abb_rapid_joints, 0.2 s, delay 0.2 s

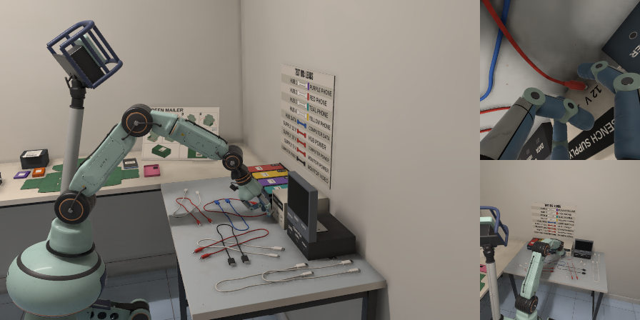R joints 9 21 87 11 35 -17, 632 -81 27, 42 1 -91, 91 1 42, 45, tips 0 28 103, 28 16 147, -28 16 146. Torso joints 74. Base. Camera 209 -1529 710, 22 93 -30, 97 -24 -2
MoveAbsJ [9.3,21.3,86.9,10.9,34.6,-17.1], vmax, fine, tool0;
g_MoveTo 45.5;
Set_thumb [0.0,28.2,102.6];
Set_index [27.9,15.7,146.7];
Set_middle [-27.5,16.1,146.5];
Set_torso [73.6];
Set_base [0.0,0.0,0.0];

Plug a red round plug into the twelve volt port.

MoveAbsJ [9.2,20.9,87.7,10.6,34.2,-16.4], vmax, fine, tool0;
g_MoveTo 45.7;
Set_thumb [0.0,28.1,102.6];
Set_index [27.8,15.7,146.8];
Set_middle [-28.2,15.8,146.6];
